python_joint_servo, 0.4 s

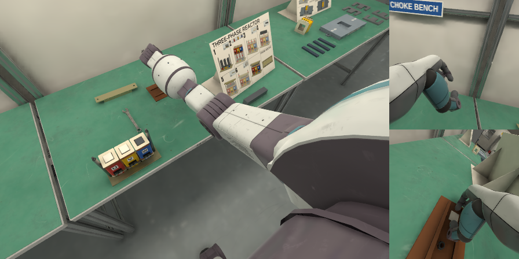R joints 57 13 -16 49 -14 -94 95, 829 -412 767, -1 4 -100, -6 -100 -4, 20, tips 24 30 133, 25 86 135, 9 54 93. L joints 99 83 -98 103 36 -14 100, 758 480 1144, 52 -52 -67, -84 -44 -32, 18, tips 24 -31 134, 25 -86 135, 8 -54 93. Torso joints 537. Base. Camera 127 -41 1501, 45 -32 -83, -58 -82 0
right.servo_j([0.996, 0.235, -0.282, 0.853, -0.242, -1.633, 1.664])
right.gripper.move(0.020)
right.move_thumb(0.024, 0.030, 0.133)
right.move_index(0.025, 0.086, 0.135)
right.move_middle(0.009, 0.054, 0.093)
left.servo_j([1.731, 1.444, -1.703, 1.801, 0.620, -0.240, 1.738])
left.gripper.move(0.018)
left.move_thumb(0.024, -0.031, 0.134)
left.move_index(0.025, -0.086, 0.135)
left.move_middle(0.008, -0.054, 0.093)
torso.move(0.537)
base.move(0.000, 0.000, 0.000)

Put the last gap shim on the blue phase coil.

right.servo_j([0.996, 0.235, -0.282, 0.851, -0.242, -1.631, 1.664])
right.gripper.move(0.013)
right.move_thumb(0.024, 0.035, 0.133)
right.move_index(0.026, 0.081, 0.135)
